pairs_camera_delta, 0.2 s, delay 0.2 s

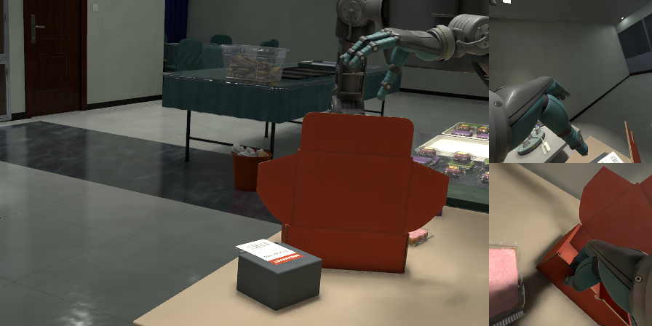R 290 133 1483, -27 94 21, 5 23 -97, 0, tips 16 39 124, 22 51 126, 5 50 125, -12 50 121. L 224 -160 1159, -67 73 14, 65 50 57, 96, tips 15 12 123, 21 -106 124, 4 -106 125, -13 -107 122. Base. Camera 1312, 6 -97 -23

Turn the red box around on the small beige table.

R: position x=+15 y=+5 z=-15 rotation rx=-1.0 ry=+18.0 rz=+4.4 thumb thumb_x=+3 thumb_y=+37 thumb_z=-20 index index_x=-4 index_y=-25 index_z=-13 middle middle_x=+0 middle_y=-9 middle_z=-4 ring ring_x=+1 ring_y=-3 ring_z=-2 | L: position x=-1 y=+0 z=+0 rotation rx=+0.1 ry=+0.0 rz=+0.0 index index_x=+0 index_y=+0 index_z=+0 middle middle_x=+0 middle_y=+0 middle_z=+0 | base forward=+0 left=+0 turn_left=+0.0
